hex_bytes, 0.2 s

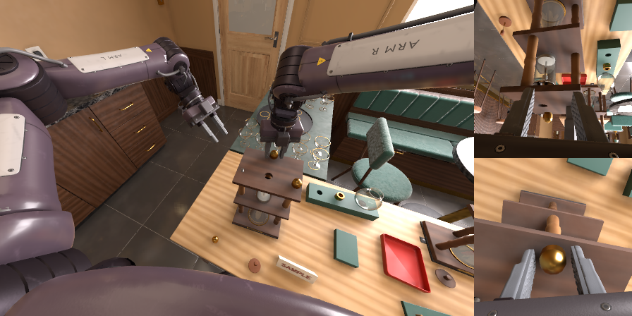R 123 387 351, 0 100 -1, 100 0 -3, 38. L -61 358 410, 57 71 -41, 59 0 81, 40. Base. Head 11 49. Camera 745, 0 76 65, 100 0 0

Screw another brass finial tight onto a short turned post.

7FB8097FB7E5818264A82800800800800800800A35800800800800800
